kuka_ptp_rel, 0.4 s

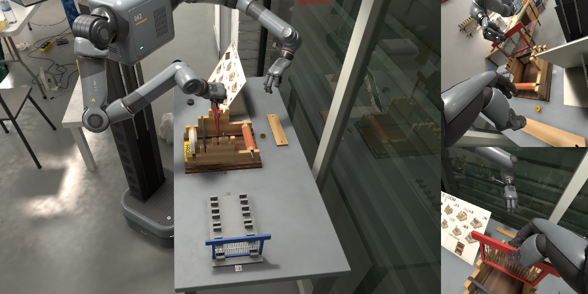R joints 6 28 -39 133 40 -70 20, 383 34 311, -25 34 -91, 72 70 6, 1, tips 16 37 123, 24 55 125, 6 54 124, -14 42 57. L joints 33 70 -44 85 119 -71 -94, 516 327 247, 7 -9 -99, 16 98 -8, 52, tips 17 -12 124, 27 -81 125, 6 -81 125, -13 -40 66. Torso joints 880. Base. Camera 973 -886 1105, -37 61 -70, 85 52 0

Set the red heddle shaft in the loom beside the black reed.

R: PTP_REL {A1 -3.29, A2 -0.35, A3 -0.47, A4 -1.88, A5 -2.77, A6 4.35, A7 0.00}
R: GRIP(0.0)
R: SET_thumb({thumb_x 1.4, thumb_y 0.1, thumb_z -0.1})
R: SET_index({index_x 0.9, index_y -0.5, index_z -1.0})
L: PTP_REL {A1 0.06, A2 -0.08, A3 -0.03, A4 -0.10, A5 -0.03, A6 -0.04, A7 0.00}
L: GRIP(51.9)
